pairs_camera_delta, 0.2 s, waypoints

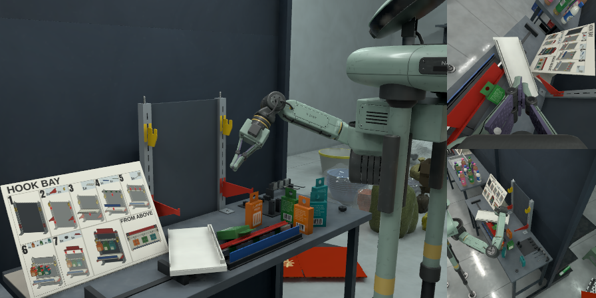R 37 48 1401, -52 81 -29, -86 -49 17, 0. Base. Camera 575, 0 -98 -19

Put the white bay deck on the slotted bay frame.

position x=+0 y=+0 z=+0 rotation rx=+0.1 ry=-0.1 rz=+0.0 | base forward=+0 left=+0 turn_left=+0.0
